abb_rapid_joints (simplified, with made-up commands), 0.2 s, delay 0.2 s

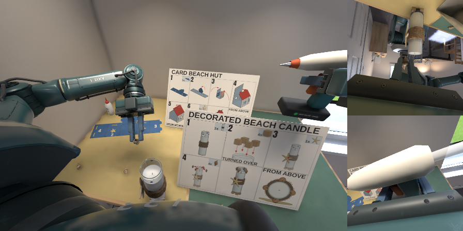R joints 62 43 -41 125 39 -81 -136, 539 -155 392, 87 23 -44, 26 -96 0, 55. L joints 64 67 -71 103 -45 107 68, 289 251 230, -71 -47 -53, 48 -87 13, 15. Torso joints 473. Base. Camera 104 36 566, 65 32 -69, 44 -90 0
T_ROB_R: MoveAbsJ [62.1,43.3,-40.7,124.9,38.9,-81.5,-136.0], v10, fine, tool0;
T_ROB_R: g_MoveTo 55.0;
T_ROB_L: MoveAbsJ [64.3,66.7,-70.7,103.3,-44.7,106.6,67.9], v10, fine, tool0;
T_ROB_L: g_MoveTo 14.6;
Set_torso [473.2];
Set_base [0.0,0.0,0.0];

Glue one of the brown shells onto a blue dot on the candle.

T_ROB_R: MoveAbsJ [62.2,43.3,-40.6,125.0,39.0,-81.6,-136.0], v10, fine, tool0;
T_ROB_R: g_MoveTo 52.5;
T_ROB_L: MoveAbsJ [64.6,64.1,-70.2,105.9,-43.7,101.2,73.7], v150, fine, tool0;
T_ROB_L: g_MoveTo 12.1;
